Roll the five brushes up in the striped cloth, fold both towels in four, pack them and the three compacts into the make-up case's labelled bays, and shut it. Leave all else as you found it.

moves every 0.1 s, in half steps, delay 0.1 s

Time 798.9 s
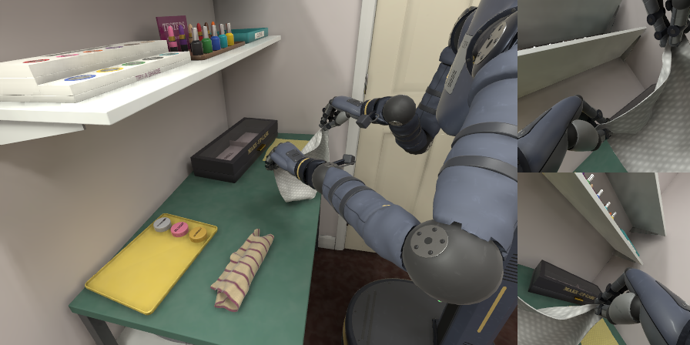C530 R546576452459577549450436559000t515540626i522552626m505551626r487547622l473549609e625598463 L506593431468570563538571440000t516453623i525447627m503455625r487453622l473452609e547561309

R499498501 L458456534492528506500
R499498499 L463460534492526503500
L470464538493524501500
R499500501 L476468544494522500500
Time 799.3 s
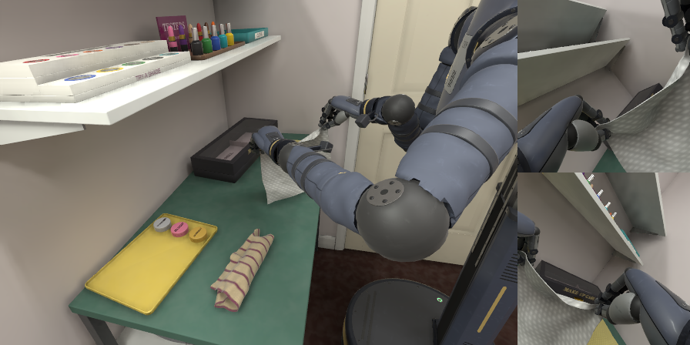C530 R545575452459577549450436559000t515540626i522552626m505551626r487547622l473549609e625598463 L499586437477573564524568431000t516453623i525447627m503454625r487453622l473452609e537553313

L483470551496520499500
L488472558497520500500
R500498500 L493474564497518500500e464482560
L496476566497516500500e466484562
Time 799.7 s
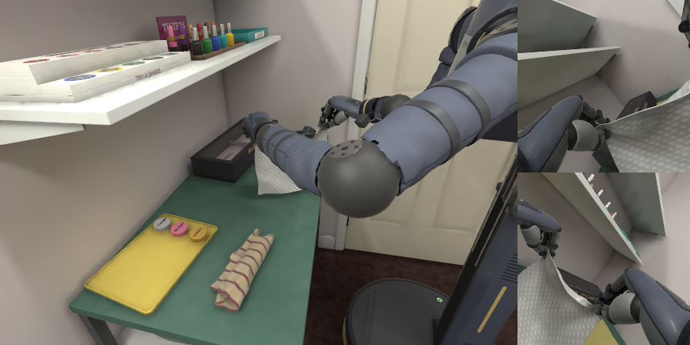C530 R545575452459577549450436559000t515540626i522552626m505552626r487547622l473549609e624598463 L496579450488575565513566426000t516452623i525447627m503454625r487453622l473452609e525544327

L500478565497514500500e471486561
R499500501 L503484559499512499500e476488555
L503488545499508499500e485494544
L503492531
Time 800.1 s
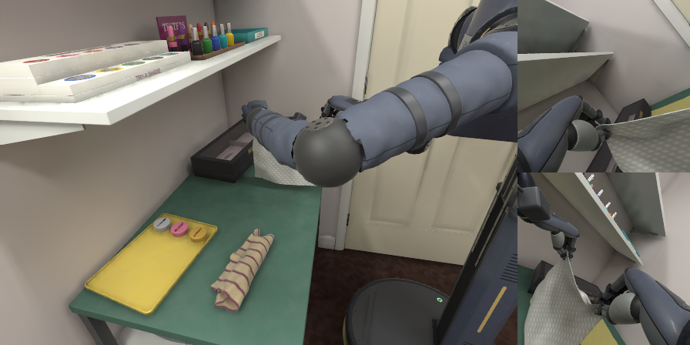C530 R545575452459577549450436559000t515540626i522552626m505552626r487547622l473549609e624598463 L497576462494576564507565424000t516452623i525447627m503454625r487453622l473452609e521542336

L501494516500502500500
R501500499 L501498504
hold
hold
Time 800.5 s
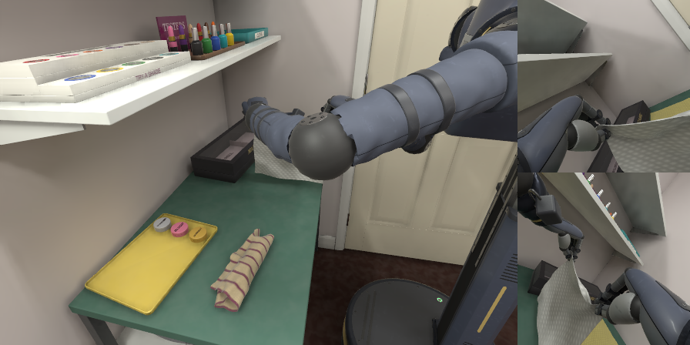C530 R545575452459577549450436559000t515540626i522552626m505552626r487547622l473549609e624598463 L497575465495577564506564424000t516452623i525447626m503454625r487453622l473452609e519541340

hold
hold
hold
hold
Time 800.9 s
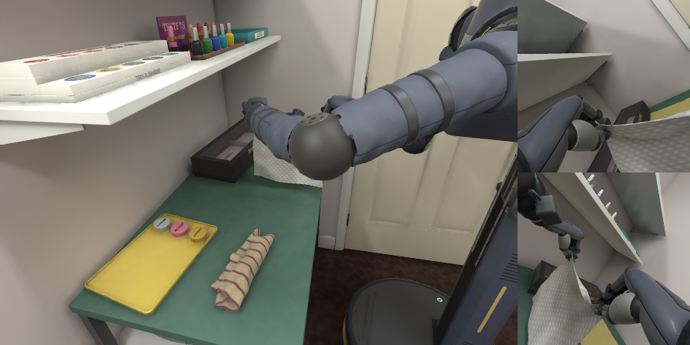C530 R545575452459577549450436559000t515540626i522552626m505552626r487547622l473549609e624598463 L497575465495577564506564424000t516452623i525447626m503454625r487453622l473452609e520541340

R511508497e520506489 L510508499
R523516497e542512483 L520516497
R528526503e549512496 L527526501
R528534511 L526534511
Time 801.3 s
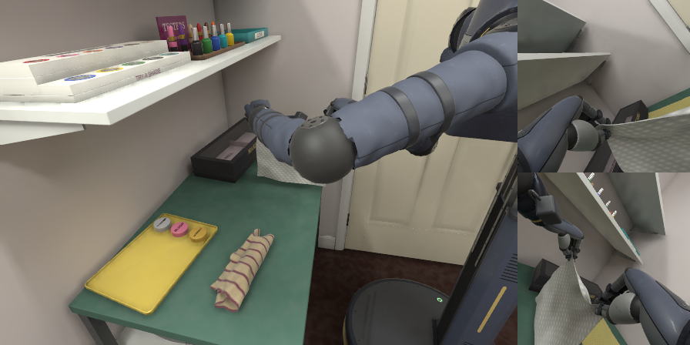C530 R548577452459577549450436559000t515540626i522552626m505552626r487547622l473549609e629599461 L499578464495577564506564424000t516452623i525447626m503454625r487453622l473452609e520542340

R523542523 L521542524
R516542532 L516542532
R513540538 L514540537
R512536540 L513538538
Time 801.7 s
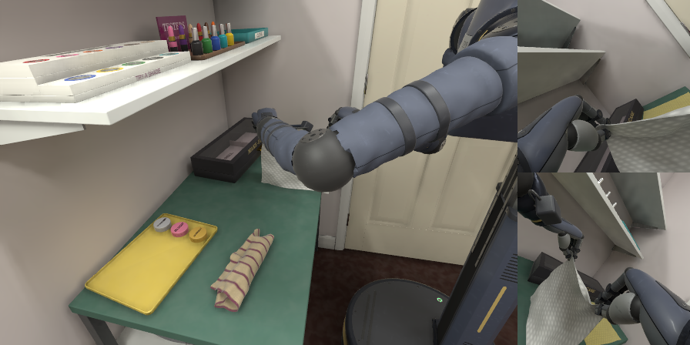C530 R552586457459577549450436559000t515540626i522552626m505552626r487547622l473549609e638600466 L504586470496577564506564424000t516452623i525447626m503454625r487453622l473452609e521548343

R512536540 L512534540
R512536542e530494544 L510534541
R510536541e529492545 L512536542
R510534541 L510536544
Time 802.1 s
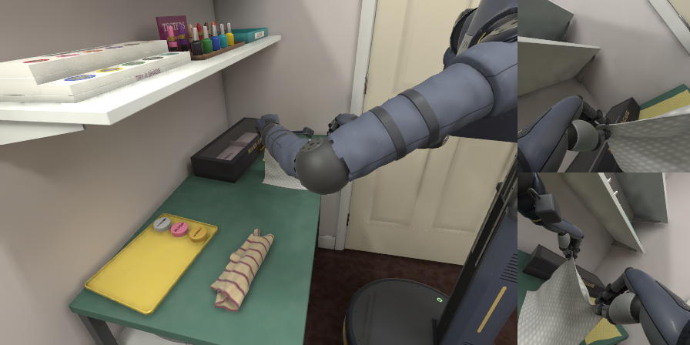C530 R555594466459577549450436558000t515540626i522552626m505552626r487547622l473549609e646599475 L506594478496577564506564424000t516452623i525447626m503454625r487453622l473452609e523556352

R513538544 L510538544
R513540547 L513538544
R513540547 L514540545
R513540547 L513540547
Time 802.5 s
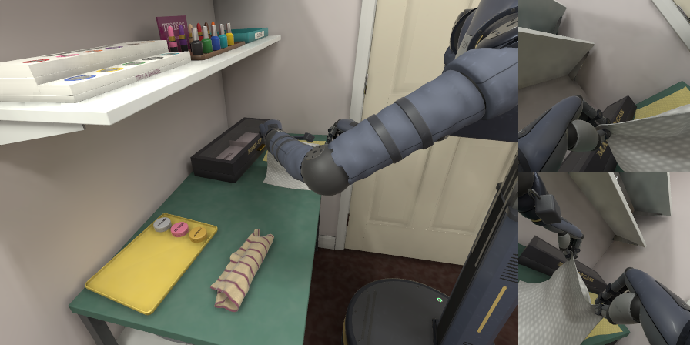C530 R557603476459577549450436558000t515540626i522552626m505552626r487547622l473549609e654596486 L509603489496577564506564424000t516452623i525447626m503454625r487453622l473452609e529565365

R512540540 L510538541
R509538528e516488524 L507536530
R501534507e504496510 L501534507
R496530487e494504492 L497532486
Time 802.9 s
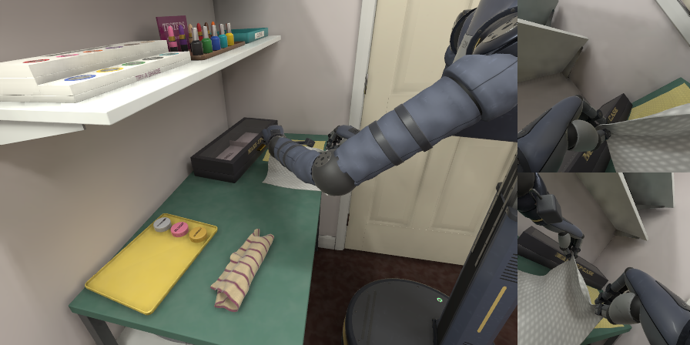C530 R559610483459577549450436559000t515540626i522552626m505552626r487547622l473549609e658594490 L511610496496577564506564424000t516452623i525447627m503454625r487453622l473452609e534571372

R491528466 L490530465e513518479
R487526453 L487528453
R486526449 L486526449
R487526451 L488526452
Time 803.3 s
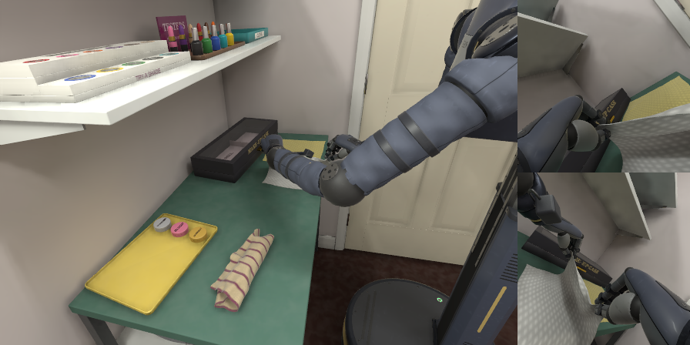C530 R557617474459577549450436558000t515540626i522552626m505552626r487547622l473549609e655597483 L508617487495577564506564424000t516452623i525447627m503454625r487453622l473452609e539577367

R490528456 L488528455
R491532460 L491532460
R491534466 L491534466
R493532473 L493532473
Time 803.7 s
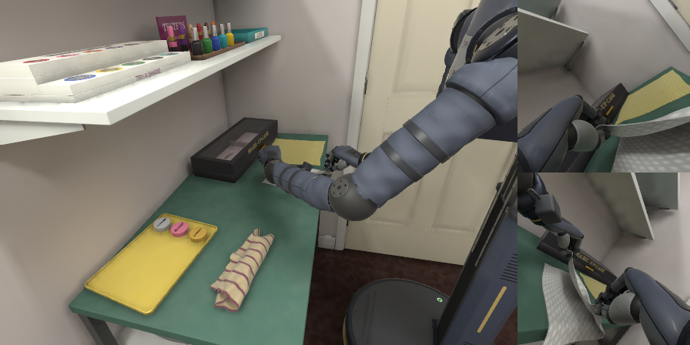C530 R555623466459577549450436558000t515540626i522552626m505552626r487547622l473549609e652599478 L506623479495577564506564424000t516452623i525447627m503454625r487453622l473452609e542580362

R496526482 L496526482
R497518486 L497520489
L499510496
hold
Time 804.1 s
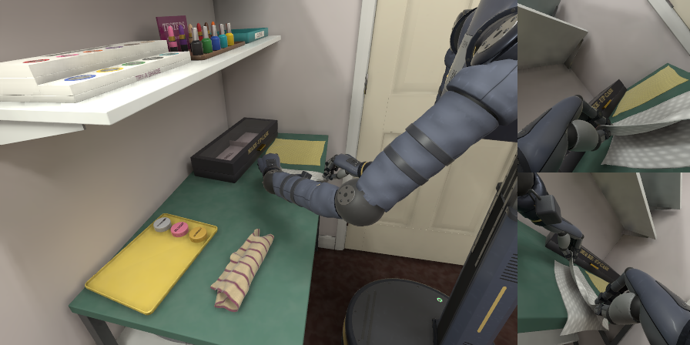C530 R554628462459577549450436558000t515540626i522552626m505552626r487547622l473549609e651599473 L505628475496576564506564424000t516452623i525447627m503454625r487453622l473452609e545582362

R500500500
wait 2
R499502499 L499502499
R497506494499502499500 L496506499497502500500
R494510492497502497500 L493510499497504500500
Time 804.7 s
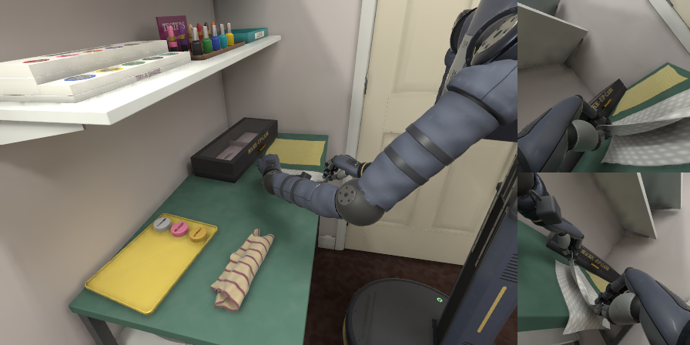C530 R554628462459577549450436559000t515540626i522552626m505552626r487547622l473549609e650600473 L505629475496577564506564424000t516452623i525447627m503454625r487453622l473452609e545583362

R493512490497502497500e486502492 L493512499496506499500
R493514490494504497500 L492514500494506500500
R493514490493504496500 L492512503492506500500
R493514493494504494500 L493512501492504500500
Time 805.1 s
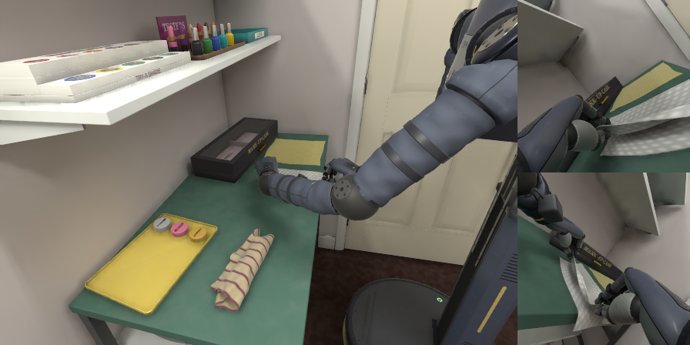C530 R552631460462579547451439562000t515540626i522552626m505552626r487547622l473549609e648600471 L503631475498579561502561421000t516452623i525447627m503454625r487453622l473452609e543581365

R494512494494504494500 L494510500492504500500
R496510496493504496500 L496508501492504500500e486486509
R497508497494502497500 L497506503e487488507
L497504500497500500500
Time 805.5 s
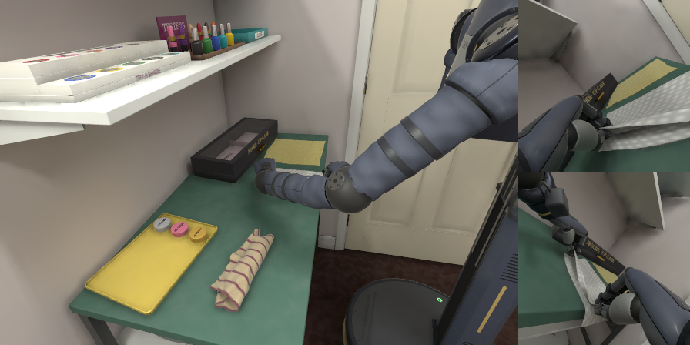C530 R551634459466583545450444566000t515540626i522552626m505552626r487547622l473549609e646600468 L502633475500583556500556417000t516452623i525447627m503454625r487453622l473452609e541579367

hold
hold
hold
R497498500t503527488i498484493m500493496r500502500l499501500 L500498503t502483492i495516494m501504497r500498500l499498500
R494496500t502513494i499495497m500501498r500508501l499505500 L500496503497500500500t501496497i496506497m501495499r500493500l499494500
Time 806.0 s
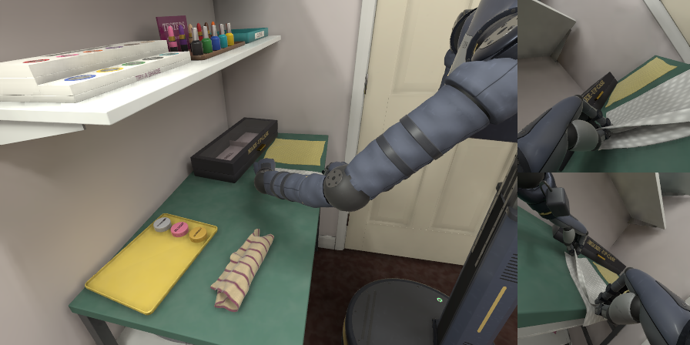C530 R551634459466583544450444566000t515540626i522552626m505552626r487547622l473549609e646600467 L502634475500583556500556417000t516452623i525447627m503454625r487453622l473452609e540578368

R493496499t501496498i500509500m500510499r499514501l498514501 L501496504t500512501i496494499m500487500r500486500l498486501
R494496497t500489499i499507498m500511499r500512500l500516500 L499496504497500500500t499518501i497489499m500484500r500488500l499485500
R494496497t501487500i500512499m500511500r500512500 L499496504497500500500t500520502i498493497m500485501r501493499l501488500
R494496497t500490501m500506501r501507499l501506499 L499496501497500500500i499491498m501490500r500493500
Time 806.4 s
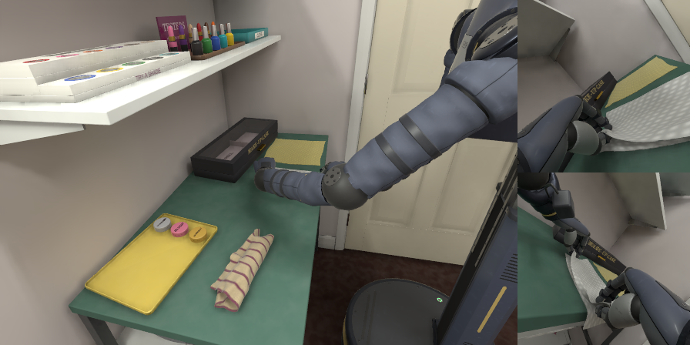C530 R550633458466583544450444566005t515538624i521557625m504559625r487558622l471561610e645601467 L502633476500584554500554416003t515461623i522443626m503444625r487442622l471440610e539577368

R500496492500498500500t500497501i500505501m500502501 L499498490494500500500t500504500i500496500m501496500r500495500l501497500
R506498483500494500500 L496496482t500499500i500498501m500499500
R511498477500492500500t500501500 L494496475496500499500
R511500477501492499500i500499500 L496498470496500499500
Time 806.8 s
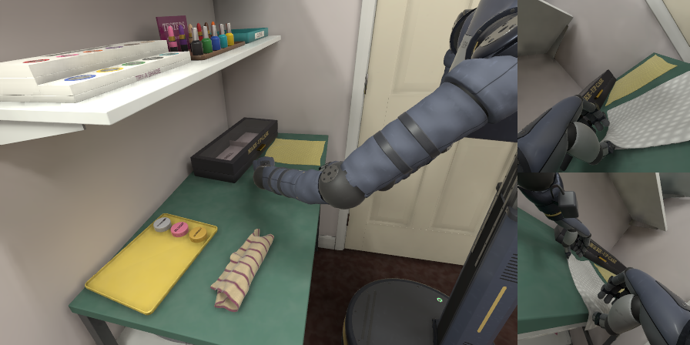C530 R550633456465583543448444565021t515529625i521565626m504565626r488565621l472567609e646601466 L501632473500586552501552414022t515472624i521435625m504435625r487435622l472433609e537575365

R517500477504488501500 L496492462494500500500
R523498477506484506500 L498488453
R525498477506482506500 L500484449496500501500
R523498480507482507500 L503484449494502500500
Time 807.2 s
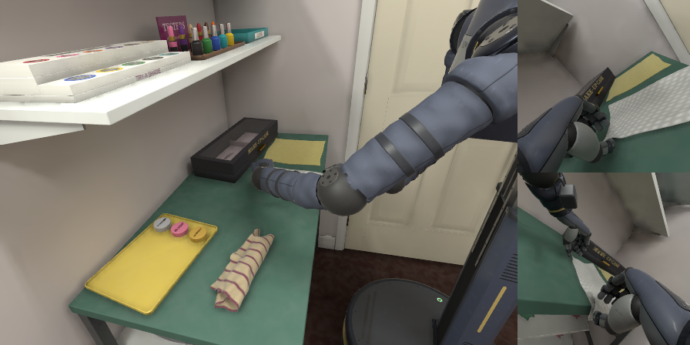C530 R553632451460581542444442559020t515529625i521564626m504565626r488565621l472567609e649600468 L500631466500587549501549413021t515471624i521436625m504435625r487435622l472433609e535573358

R520498489506482508500 L503478455e481470451
R517498500504480507500 L505472460496500499500e480464452
R516498507504480507500 L507468462494500500500
R516498507506482508500 L510468462494500500500
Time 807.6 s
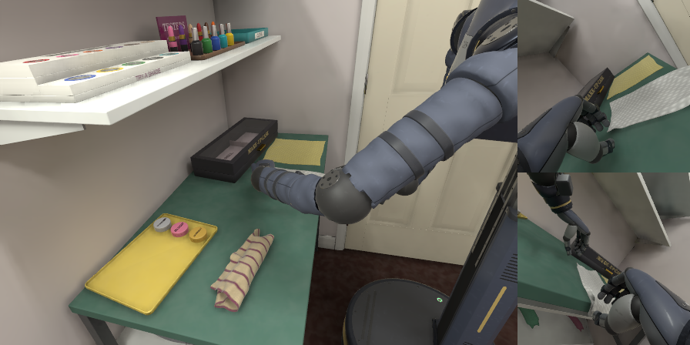C530 R557632449451577540440437548020t515529625i521564626m504565626r488565621l472567609e653599474 L501627456500589546500546411021t515471624i521436625m504435625r487435622l472433609e531567346

R517498506506482508500e512488545 L510468462496500499500
R516500504504482507500 L508470463496500499500
R510500504 L504482479
R503500503501496501500 L501494493
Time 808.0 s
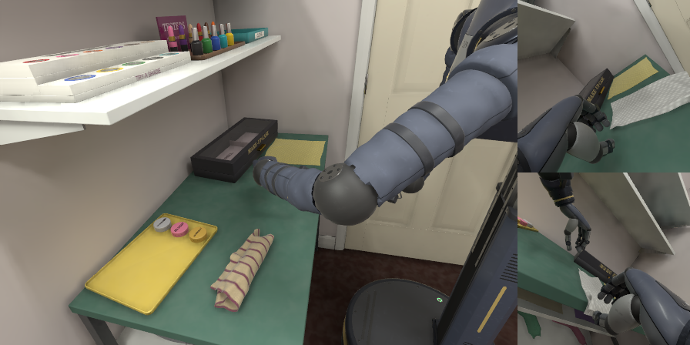C530 R560631450441573535438431537020t515529625i521564626m504565626r488565621l472567609e657597483 L503620448500590543501543410021t515471624i521436625m504435625r487435622l472433609e528559337

hold
hold
R500506511501496501500t500496500i500503500m500503500r500503500l500504500
R500514523503490506500t500488500i500512500m500512500r500511500l500512500
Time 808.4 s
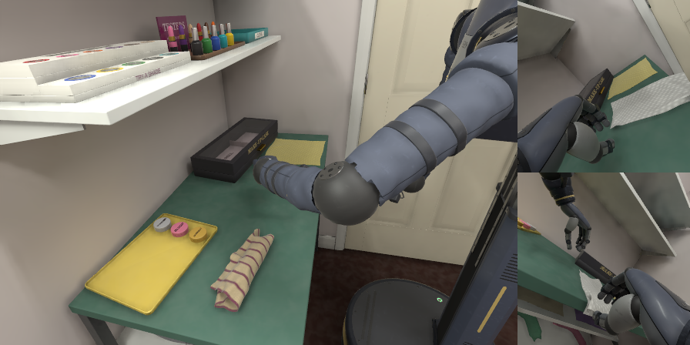C530 R560631450440572534437431536020t515529625i521564626m504565626r488565621l472567609e657596485 L503619447500591542501542409021t515471624i521436625m504435625r487435622l472433609e528558336

R500518528503488506500t500486500i500515500m500514500r500512500l501513500
R502516527503488506500t500489500r500511500
R500516525503486506500l500505500
R499516524503486506500i500501500
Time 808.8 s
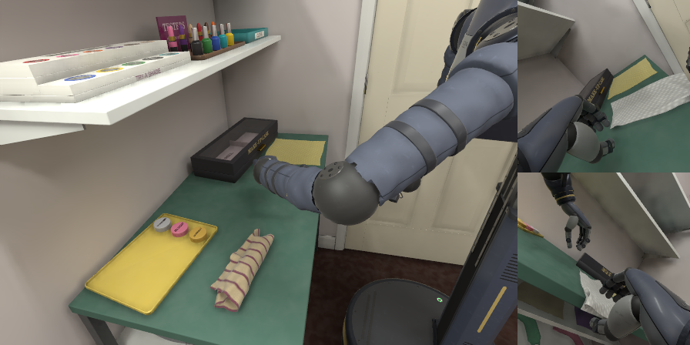C530 R560634455435569531437428529046t515517625i521578626m504578626r488577621l473579609e658594491 L503619447500591542501542409021t515471624i521436625m504435625r487435622l472433609e528558336

R494514523501488504500
R490510518500490503500l500501500
R486508517500492503500
R486510517500492503500
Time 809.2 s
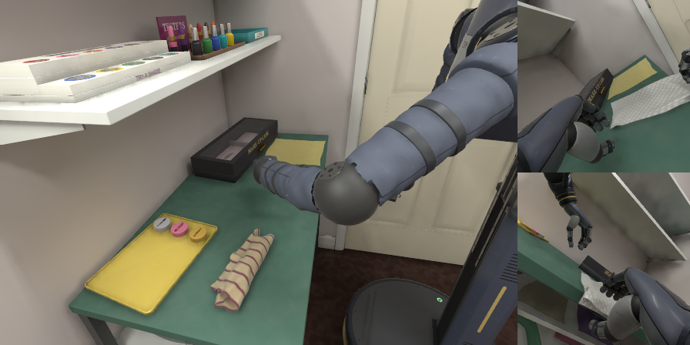C530 R559637460430566526437425523049t515515625i521579626m504579626r488579621l472581609e657591497 L503619447500591542501542409021t515471624i521436625m504435625r487435622l472433609e528558336

R487512516500490503500
R487510516500490503500
R485506513500494503500
R479504510501496501500
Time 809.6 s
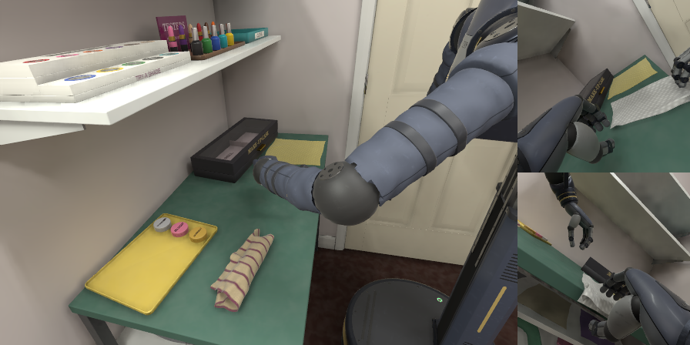C530 R555639463427565521438424518050t515514625i521579626m504579626r488579621l472582609e655590500 L503619447500591542501542409021t515471624i521436625m504435625r487435622l472433609e528558336

R475500509
R475500509500498500500
R486498506
hold
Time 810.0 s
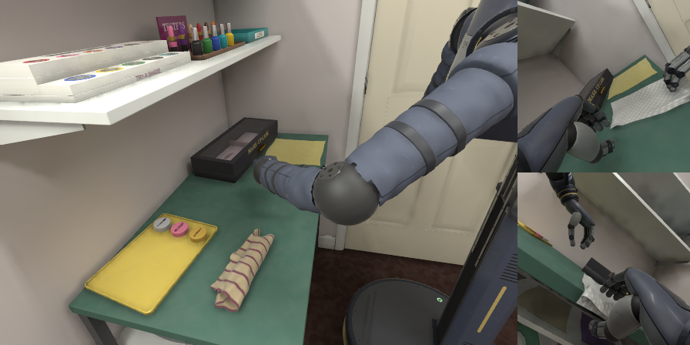C530 R550640465426564520438423516050t515514625i521579626m504579626r488579621l472582609e652590501 L503619447500591542501542409021t515471624i521436625m504435625r487435622l472433609e528558336

hold
R500500500
Rt500505500i500496500m500495500r500496500l500496500
R500496500i500495500m500494500r500495500l500495500
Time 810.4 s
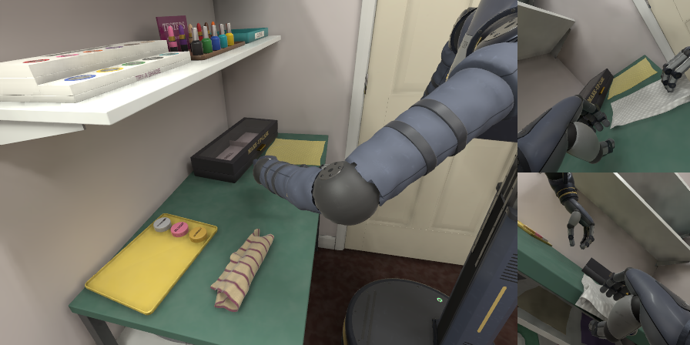C530 R550640465426564520438423517050t515514625i521579626m504579626r488579621l472582609e652590501 L503619447500591542501542409021t515471624i521436625m504435625r487435622l472433609e528558336

R501490499t500505500i500494500
R503488500t500505500i500494500m500494500r500495500l500495500
R503490500t500505500i500494500m500494500r500495500l500495500
R503492500t500505500i500494500m500494500l500495500
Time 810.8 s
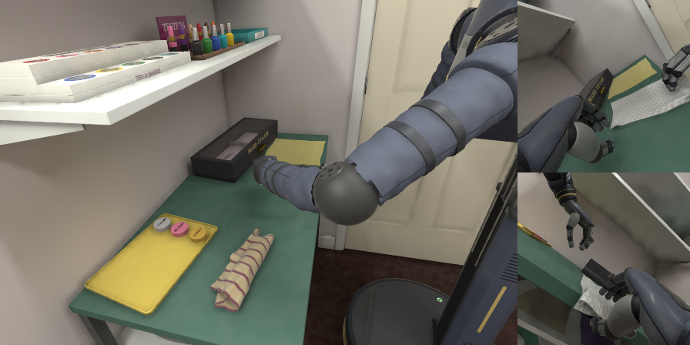C530 R550638465426564520438423517038t515520625i521573626m504573626r488574621l472577609e653589502 L503619447500591542501542409021t515471624i521436625m504435625r487435622l472433609e528558336

R501494499t500505500i500494500m500494500r500496500l500495500
R503494500t500505500i500494500m500494500r500496500l500495500
R503496500t500505500i500494500m500494500r500496500l500495500
R503496500t500506500i500494500m500494500r500496500l500495500
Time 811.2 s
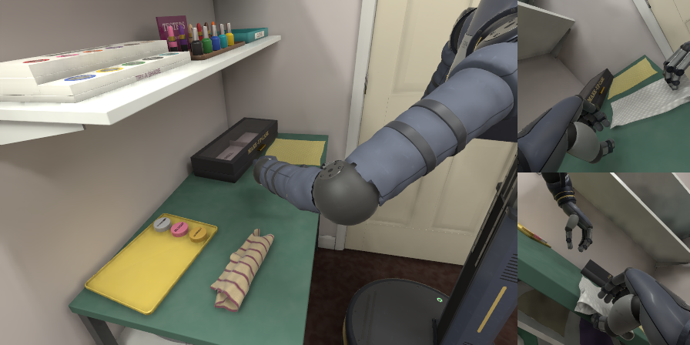C530 R551637465426564520438423517023t515526625i521565626m504564626r488568621l472569609e653589502 L503619447500591542501542409021t515471624i521436625m504435625r487435622l472433609e528558336

R504496499t500506500i500494500m500494500r500496500l500495500
R504494499t500506500i500494500m500494500r500496500l500494500
Rt500506499i500493499m500494499r500496500l500494500
R503496500499500499500t500506499i500493499m500494499r500496500l500494500
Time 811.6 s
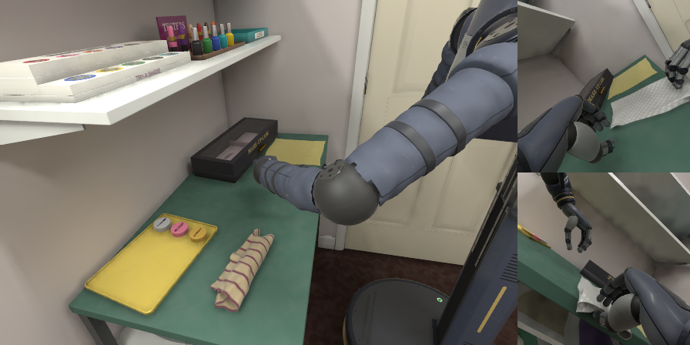C530 R551636465426564520438423517011t515532625i521558626m504558626r488564621l472564609e654589503 L503619447500591542501542409021t515471624i521436625m504435625r487435622l472433609e528558336

R503498500500500497500t500505500i500494500m500494500r500496500l501494500
R503498500500500497500i500496500m500495500r500496500l501494500
R501498499499500496500t500504500i500494499m500495500r500496500l500494500
R501496499t500507499m500495499r500496500l500495500
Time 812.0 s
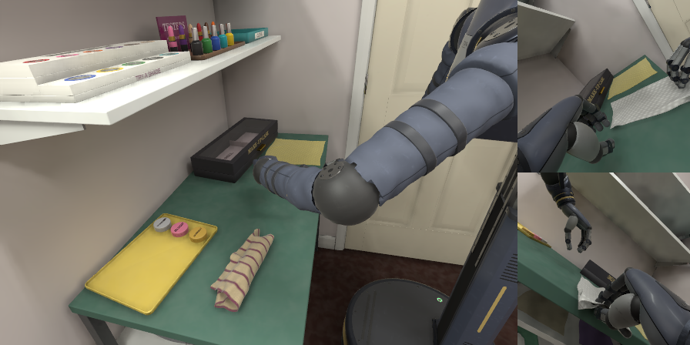C530 R552635465427565520437424517000t515537625i521552626m504551626r488559621l473556609e655588503 L503619447500591542501542409021t515471624i521436625m504435625r487435622l472433609e528558336

R503498500500500497500t500508499r500496500l500495500
R503498500t500509497i499495498r500491500e496496507
Rt501519493i499490496m500493496
Rt502528488i498484493m501491495
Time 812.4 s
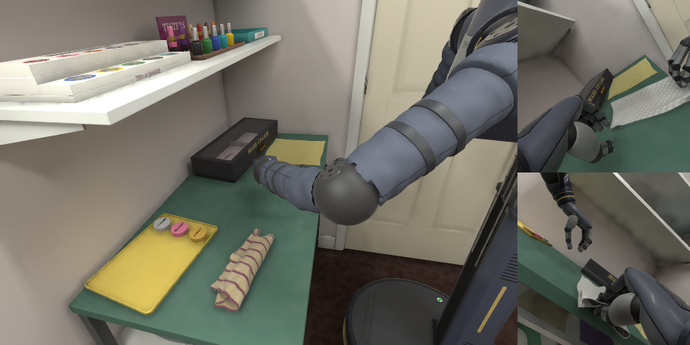C530 R552635465428567519435426517000t515537626i521551626m504550627r488553622l472550610e655588504 L503619447500591542501542409021t515471624i521436625m504435625r487435622l472433609e528558336

Rt503530487i498483493m501491495r500497500
R500498500
hold
hold
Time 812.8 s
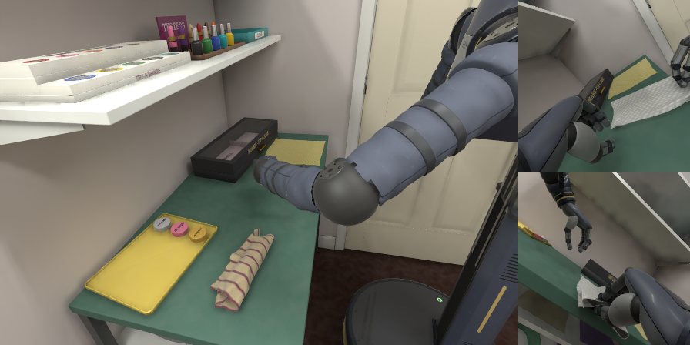C530 R552635465428567519435426517000t516539625i522551626m504549626r487547622l472549609e654588504 L503619447500591542501542409021t515471624i521436625m504435625r487435622l472433609e528558336

hold
R496488501 L501498496
R492474503499500499500 L504496490500498500500
R486462506499500496500 L508494483500496500500
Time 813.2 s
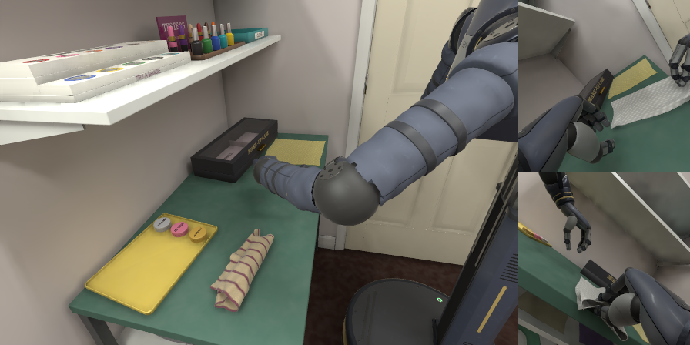C530 R551632465429567519435426517000t516539625i522551626m504549626r487547622l472549609e654587505 L504619446500591542501542409021t515471624i521436625m504435625r487435622l472433609e528558335

R479454507499500493500 L513494479500494500500
R473452510497500492500 L514494477500494500500
R468454513497500489500 L513494479500494500500
R462458513496500484500 L513494479500494500500
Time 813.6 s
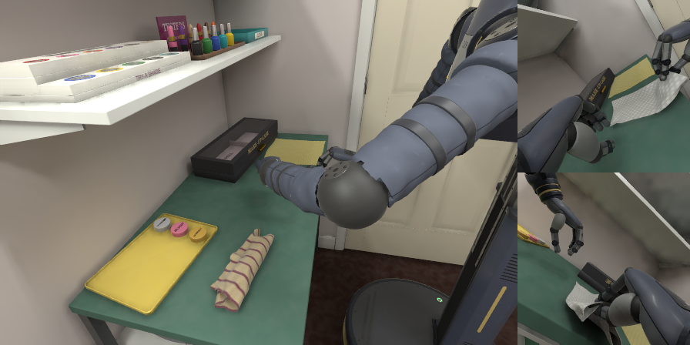C530 R547624467432571518431430519000t516539625i522551626m504549626r487547622l472549609e653586507 L506618442498591542504542410021t515471624i521436625m504435625r487435622l472433609e529555330

R458462514494500480500 L513494479500494500500
R455466514494500477500e453484521 L514494480500496500500
R453470516494500477500e445482521 L514494480500496500500
R449476517494500475500 L514496480500494500500
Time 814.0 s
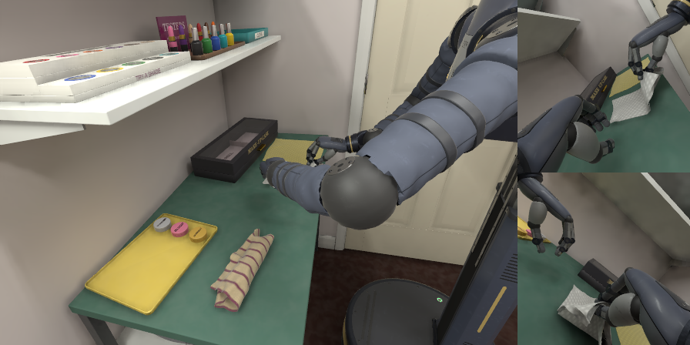C530 R538616470444581515422442521000t516539625i522551626m504549626r487547622l472549609e646583511 L509616437496591542508543410021t515471624i521436625m504435625r487435622l472433609e529551326

R446480517493500473500 L517496480500494500500
R446484517491500472500 L515494482500494500500
R449492517493500470500 L513494482500494500500
R451498516493500470500 L513496482
